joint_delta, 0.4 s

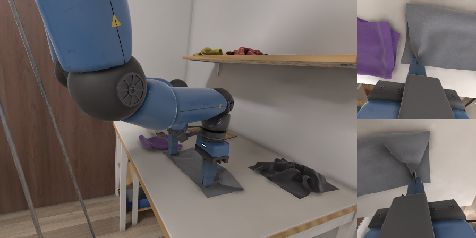R joints -26 10 77 0 -87 27, 453 -29 28, 0 1 -100, -1 -100 -1, 3. L joints -4 1 89 0 -89 5, 440 188 28, 0 0 -100, 0 -100 0, 2. Torso joints 739. Base. Camera 134 -460 336, 43 87 -25, 90 -42 8

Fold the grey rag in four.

R499498501500500502499 L500498502500500500499 B500500500
